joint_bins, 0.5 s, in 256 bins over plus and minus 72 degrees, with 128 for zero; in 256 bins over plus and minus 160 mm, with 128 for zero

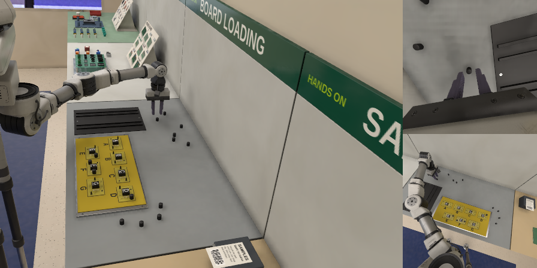R joints -58 90 87 45 92 93 105, 802 402 904, 0 -1 -100, -100 3 0, 27. Torso joints 630. Base. Camera 410 -1251 1729, 32 82 -48, 95 -32 9

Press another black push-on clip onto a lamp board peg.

130 128 128 123 128 127 131 63 128 128 128 128
